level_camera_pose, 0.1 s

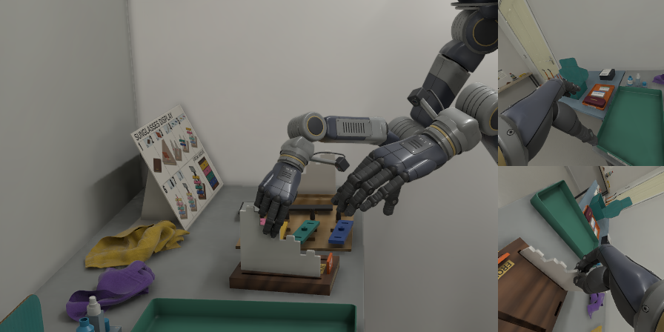R 26 505 1370, -38 92 4, -20 -4 -98, 2, tips 15 37 124, 24 54 125, 7 54 126, -10 43 56, -22 42 51. L 167 338 1010, -48 87 10, 74 34 58, 96, tips 15 12 123, 21 -106 124, 4 -106 125, -13 -107 122, -28 -104 102. Base. Camera 1438, -1 26 97, 100 4 0
R506626593462592504480496402002t500500500i500500500m500500500r500500500l500500500 L542585502452587510574534558096t500500500i500500500m500500500r500500500l500500500 B500500500

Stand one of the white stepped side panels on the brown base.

R507628592462592504479496402000t501517494i498491497m499491495 L542585503
